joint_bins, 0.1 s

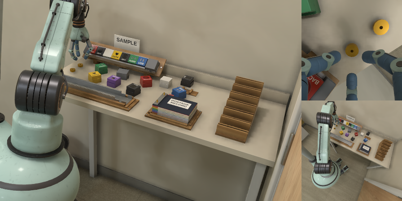R joints -48 49 55 -9 69 -80, 428 481 55, 1 0 -100, -64 77 -1, 38, tips 0 -27 147, 23 13 146, -23 13 146. Torso joints 190. Base. Camera -449 -803 698, 64 59 -49, 70 -71 7

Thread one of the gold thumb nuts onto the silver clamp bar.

128 128 129 128 127 128 68 128 128 128 128 128 128 128 128 128 128 128 128 128
